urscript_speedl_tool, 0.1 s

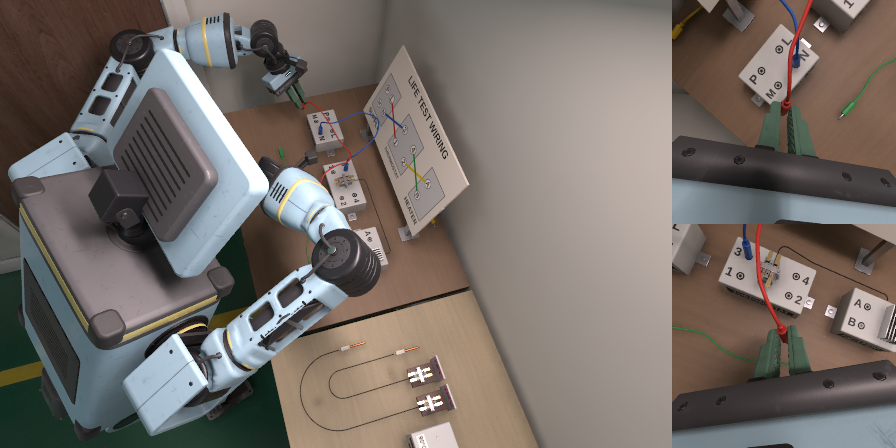R -6 1054 588, 49 83 26, 73 -22 -65, 11. L -55 1053 886, 42 89 -19, -69 17 -70, 10. Base. Camera 1169, 4 90 43, 100 -4 0

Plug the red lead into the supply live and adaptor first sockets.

speedl(in_tool([0.045, -0.081, 0.000, -0.14, 0.67, 0.77]), a=5) # right
rq_move(255) # right
speedl(in_tool([0.034, -0.033, 0.009, -0.13, 0.77, -0.34]), a=5) # left
rq_move(255) # left
set_base([0.000, 0.000, 0.00])
